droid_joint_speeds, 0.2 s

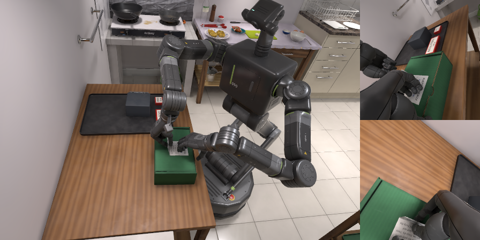R joints 110 5 -107 67 100 -87 104, 537 15 106, -35 27 -90, 63 -64 -44, 0, tips 16 35 124, 18 52 126, 6 45 62, -10 43 56, -22 42 51. L joints 61 39 -46 104 87 -75 -29, 470 94 88, 5 -11 -99, -17 98 -12, 55, tips 15 -12 124, 21 -82 125, 4 -82 125, -12 -83 121, -28 -84 109. Torso joints 234. Base. Camera 934 473 801, -52 -53 -68, -77 63 10

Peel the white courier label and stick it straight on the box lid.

[0.00, 0.00, 0.00, 0.00, 0.00, 0.00, 0.00, 0.83, 0.000, -0.040, 0.000, -0.010, 0.076, -0.010, 0.000, 0.001, 0.026, 0.002, -0.006, 0.023, -0.002, -0.003, 0.018, 0.00, 0.00, 0.00, 0.00, 0.00, 0.00, 0.00, 0.42, 0.000, 0.000, 0.000, 0.000, 0.000, 0.000, 0.000, 0.000, 0.000, 0.000, 0.000, 0.000, 0.000, 0.000, 0.000, 0.000, 0.000, 0.000, 0.00]
